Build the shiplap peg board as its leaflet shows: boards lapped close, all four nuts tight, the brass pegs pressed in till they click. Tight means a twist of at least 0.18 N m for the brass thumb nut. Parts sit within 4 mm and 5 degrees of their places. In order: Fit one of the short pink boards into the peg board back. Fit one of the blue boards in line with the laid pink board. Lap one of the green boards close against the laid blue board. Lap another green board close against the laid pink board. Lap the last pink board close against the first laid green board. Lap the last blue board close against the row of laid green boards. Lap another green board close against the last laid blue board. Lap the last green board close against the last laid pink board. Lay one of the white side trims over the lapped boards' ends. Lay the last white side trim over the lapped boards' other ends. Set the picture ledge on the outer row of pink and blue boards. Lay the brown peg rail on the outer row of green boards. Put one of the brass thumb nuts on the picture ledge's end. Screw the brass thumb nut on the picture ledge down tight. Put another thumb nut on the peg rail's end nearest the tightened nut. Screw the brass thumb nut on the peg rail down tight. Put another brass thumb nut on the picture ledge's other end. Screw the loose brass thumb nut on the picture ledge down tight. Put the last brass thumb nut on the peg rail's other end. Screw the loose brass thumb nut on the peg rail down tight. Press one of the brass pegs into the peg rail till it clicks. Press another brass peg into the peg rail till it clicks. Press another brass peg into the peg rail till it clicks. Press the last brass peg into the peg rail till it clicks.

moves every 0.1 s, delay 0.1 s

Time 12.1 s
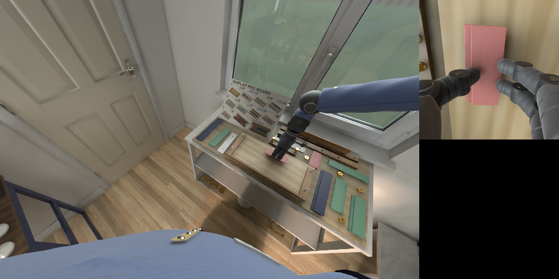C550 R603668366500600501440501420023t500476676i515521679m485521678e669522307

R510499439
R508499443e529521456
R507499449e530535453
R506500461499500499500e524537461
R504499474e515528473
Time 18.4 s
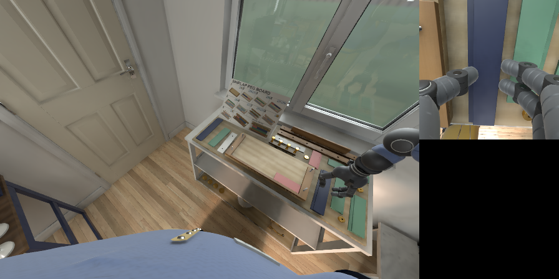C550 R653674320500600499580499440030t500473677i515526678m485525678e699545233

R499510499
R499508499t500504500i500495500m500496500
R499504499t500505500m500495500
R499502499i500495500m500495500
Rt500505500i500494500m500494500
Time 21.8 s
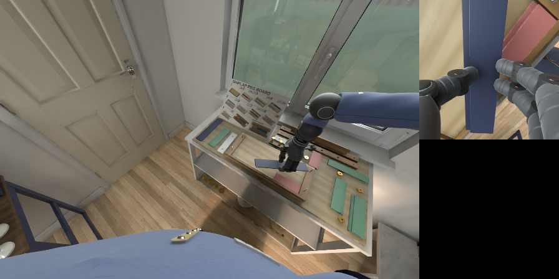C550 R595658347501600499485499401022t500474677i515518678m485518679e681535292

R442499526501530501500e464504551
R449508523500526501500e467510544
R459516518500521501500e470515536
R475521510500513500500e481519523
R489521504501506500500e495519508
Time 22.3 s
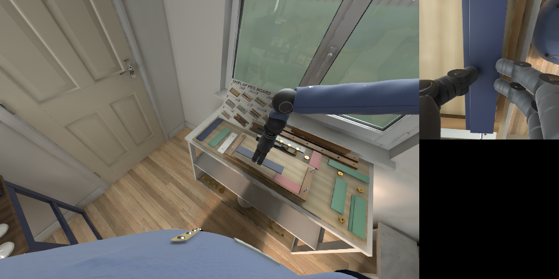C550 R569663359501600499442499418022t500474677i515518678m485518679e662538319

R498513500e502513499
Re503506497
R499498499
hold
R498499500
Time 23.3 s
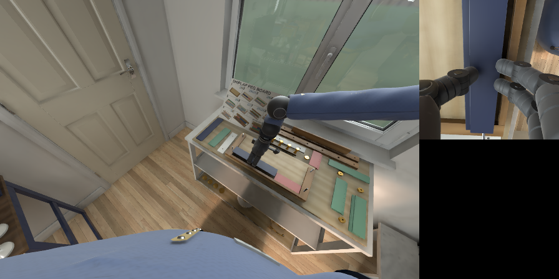C550 R566670360498600502440500420022t500474677i515518678m485518679e660545321

R504502496
R503501497500500499500
R500501499499500499500
R498503500498500498500
R498504500498500497500t500511496
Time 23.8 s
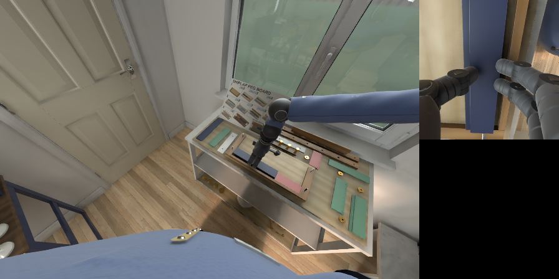C550 R568672359498600502440500420022t500474677i515518678m485518679e661546320

Rt500508497i500495498m500495497
Rt500502499i500503499m500503499
Rt500498500i500509500m500509500
R499499499t500497500i500509500m500509500
Rt500496500
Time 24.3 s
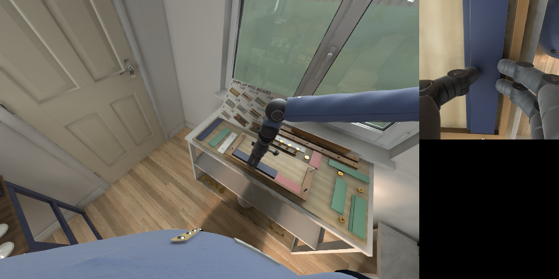C550 R568673359500600500440500420027t500474676i515523678m485523678e659546322

Rt500498500
hold
R499499500499500501500
R503500505494500504500
R506501508489500508500
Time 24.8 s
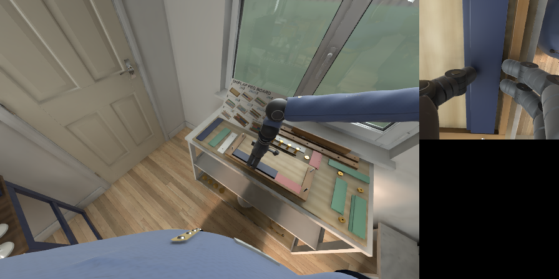C550 R568673359499600499440498420034t500471677i515527678m485527678e659547322

R504499505489500509500
R499498499491500507500
R495497494495500504500e502500498
R493498492
R494498493
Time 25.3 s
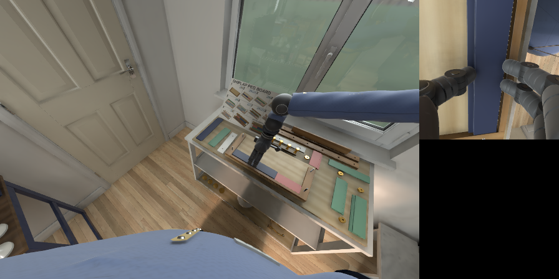C550 R568673360488598484441480422035t500470677i515528678m485528678e662548319

R496499495t500501500
R497499497
Rt500505499
R498500498t500506499
Rt500507498
R499499499
R500496501501500499500t500508498
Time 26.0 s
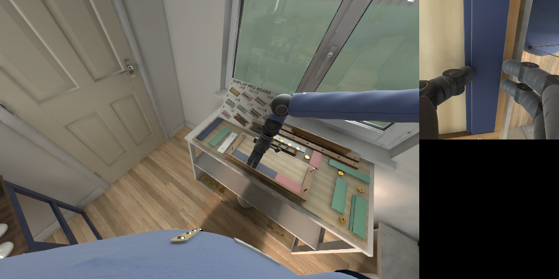C550 R567672358488598484441480422038t500467677i515528678m485528678e662547319

R501492505503499498500t500505499
R498491511503495498500t500505498i500498499m500497499
R494493518502489498500t500505499i500494499m500494499
R488497530502481498500t500508498i500492498m500491498
R482498541503475498500t500499500i500500501m500500501e465489533
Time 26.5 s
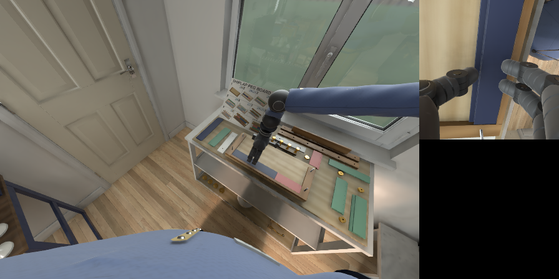C550 R566670365492599487450485415027t500475675i515525677m485524677e659545323

R479499547503471499500t500497501
R477498548504469499500m500504501
R474499546504468499500
R471497544505468499500t500499501
R466498540505468500500e455491527
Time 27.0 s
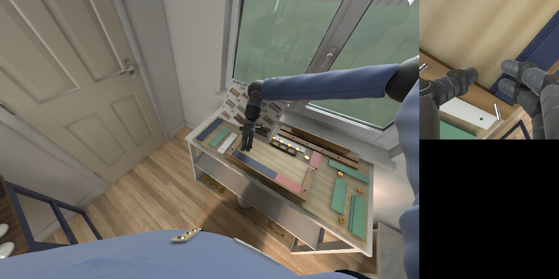C550 R555671389500599489502489401030t500473676i515526678m485525678e638541340

R462499535505468501500e455490524
R457498532505468501500e455492522
R455498529504468501500
R455497526504470502500
R459499522504473502500
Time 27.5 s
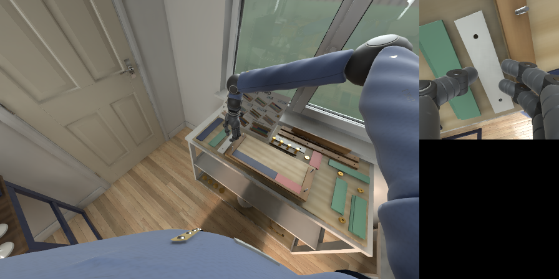C550 R534670407502600496557495418030t500473677i515526678m485525678e613535352

R469499517503479502500
R479499511502486501500
R489499505501493501500
hold
hold
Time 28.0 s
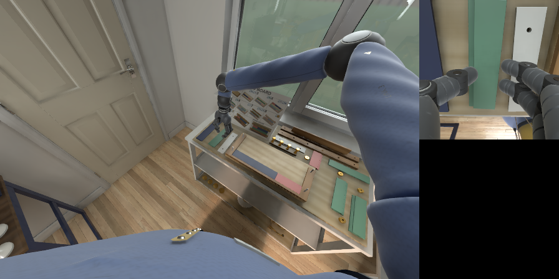C550 R523670414500600499577499437030t500473677i515526678m485525678e600534357

hold
R499506500
R499513500
R499515500500501500500
R499513500
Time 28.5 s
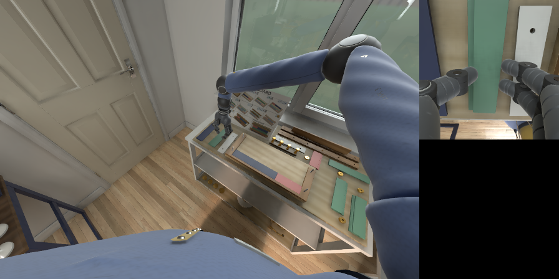C550 R523674414500600499577499437030t500473677i515526678m485525678e600536357

R499510500
R499508499t500505500i500495500m500496500
R500505499i500494500m500495500
Rt500505500
R500503499t500506500i500493499m500495500
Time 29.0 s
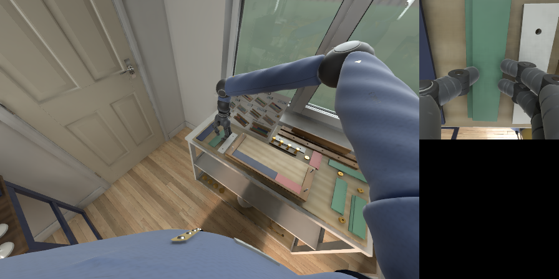C550 R523678414500600499577500436026t500476677i515524679m485523678e599540358

Rt500506500i500493499m500495500
R499504499t500501500i500493499m500494500
R499504499i500493499m500499499
R499503499t500505499i500497499m500497499
R499502499t500509497i500495498m500494498
R499501499t500512496i500492497m500491497
R499500499t500513495i500490497m500490497
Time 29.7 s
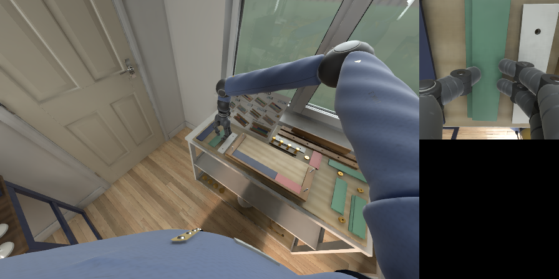C550 R523678414500600499577500436022t500477677i515522679m485522679e599540358

R499497499
R499495499
R500495499
hold
R499498499
hold
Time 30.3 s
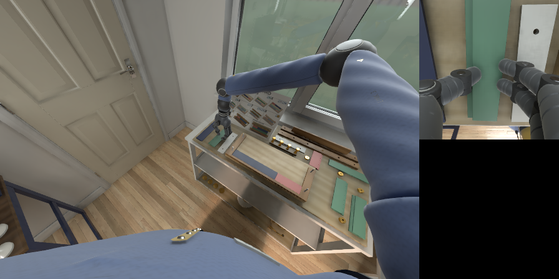C550 R523677414500600499577500436022t500477677i515522679m485522679e600539357

R499497499
R499487499e498492500
R501475498500502500500
R507461492500508500500
R515456484500515500500
R525465478500523500500
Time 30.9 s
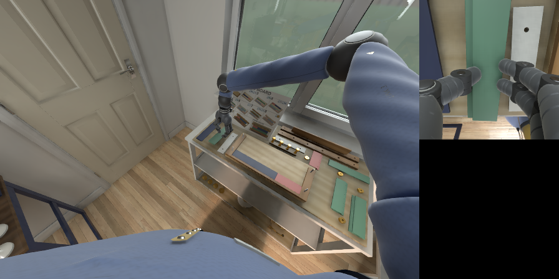C550 R524668413500600499574500432022t500478677i515522679m485522679e603533356

R530481473499529500500
R534494470499532500500e539504483
R533498470499532499500
R533499470499532499500
R533499470499532500500
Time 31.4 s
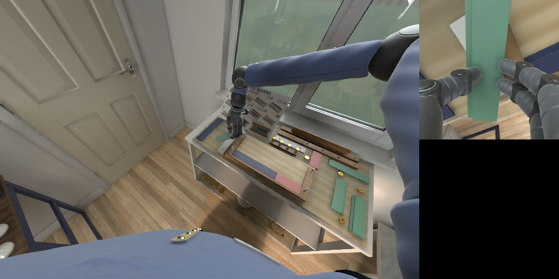C550 R539658400500600500531500405022t500478677i515522679m485522679e624530347

R533499469499532500500
R533499469499532500500
R533499470499532500500e535506475
R532500471499532500500e531495475
R530507473499530499500e523493480
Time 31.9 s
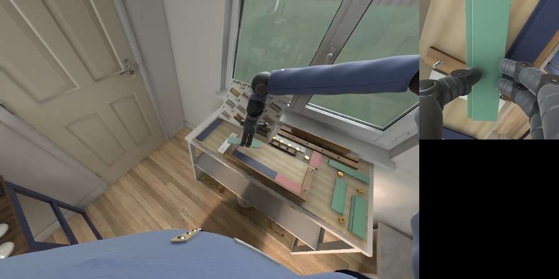C550 R557658384499600500473500404022t500478677i515522679m485522679e645534334

R525516476499525499500e522502482
R516522484499516500500
R507523493
R500514498
R498504499500500499500
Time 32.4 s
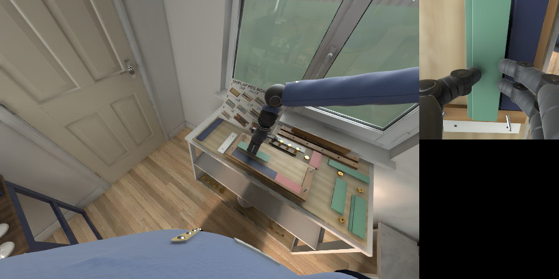C550 R568667375499600499440499420022t500478677i515522679m485522679e654536327

hold
hold
R501502498
R502506497
R501508498500501500500
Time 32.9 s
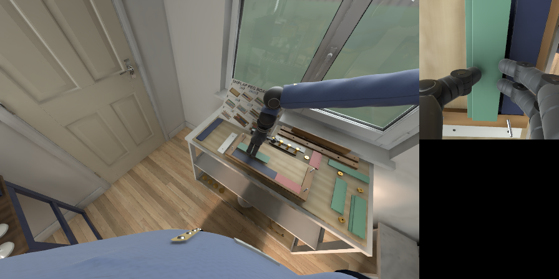C550 R569669374500600499440500420022t500478677i515522679m485522679e653537327

R500507499
R499506500501500500500
R499504499
Rt500508497i500494498m500494498
Rt500500499i500500499m500500499
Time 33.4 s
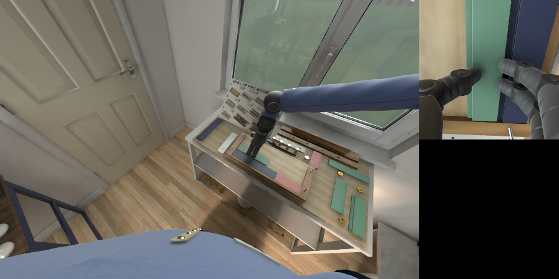C550 R569673374500600500440500420022t500478677i515522679m485522679e654540327

Rt500494499i500505499m500505499
Rt500493499i500506499m500506499
hold
Rt500497500i500502500m500502500
hold
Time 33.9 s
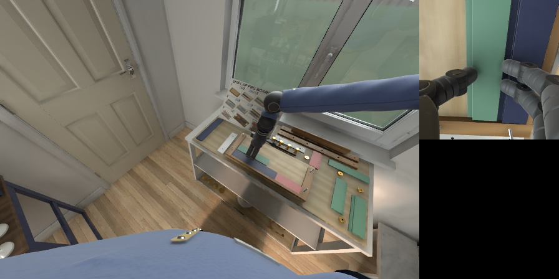C550 R569673374500600500440500420033t500471676i515527678m485527678e654540327

R499499500499500501500
R501500504494500504500
R502500506489500508500
R500499503489500509500
R498498498491500507500e501504499
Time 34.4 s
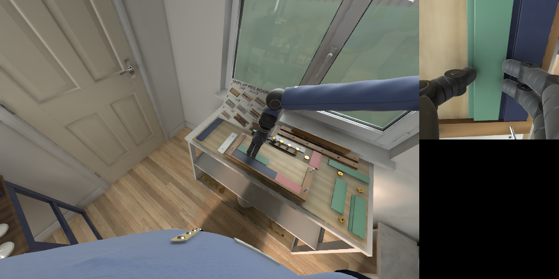C550 R570674375492599490440487421034t500471676i515527678m485527678e655542326

R495497494
R493499492t500502500
R494499493
R496499495
R497499497t500503500
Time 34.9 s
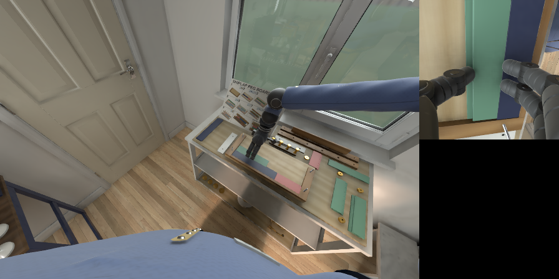C550 R568673373488598484441480422037t500468677i515527678m485527678e655543326

Rt500505499
Rt500506499
Rt500507499
R499499499t500508499
R501495501501500499500
R503491503503500498500t500505498
R507486501t500505498i500498500m500498500
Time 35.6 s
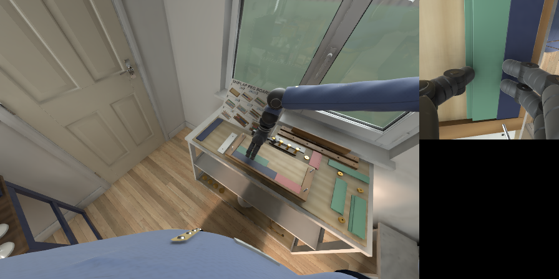C550 R568673373489598485441481422036t500469678i515527678m485527678e655542326

R514484498501500499500t500506498i500494499m500494499
R530488494501500499500t500507498i500493498m500493498
R546495491501500499500t500498501i500501500m500501500e528492470
R557499488501500499500t500496502i500503501m500502501
R560499487501500498500t500495502
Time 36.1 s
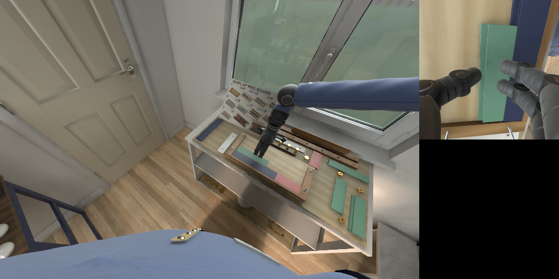C550 R581668371491599488440485421022t500478675i515522677m485522677e663538317

R561498487502500498500i500501501m500501501
R561498487502500498500e529497458
R562499487502500498500e525497460
R561498487502500498500e522498461
R561498487502500498500
